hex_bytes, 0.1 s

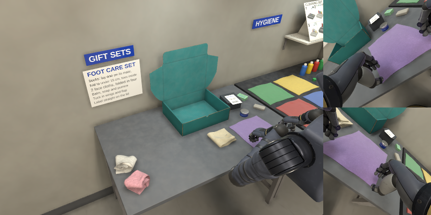R 718 962 1054, -7 100 2, -54 -6 84, 29, tips 15 25 124, 21 69 125, 4 69 125, -12 70 121, -28 71 109. L 535 957 965, 2 100 8, 38 6 -92, 30, tips 14 -24 124, 21 -69 125, 4 -69 126, -13 -70 122, -28 -72 109. Base. Camera 1809, -2 58 81, 100 3 0

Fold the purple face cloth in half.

7FD7FA83E800800800B238008008008008008008008008008008008008008008007FF809841800800800B01800800800800800800800800800800800800800800800800800800
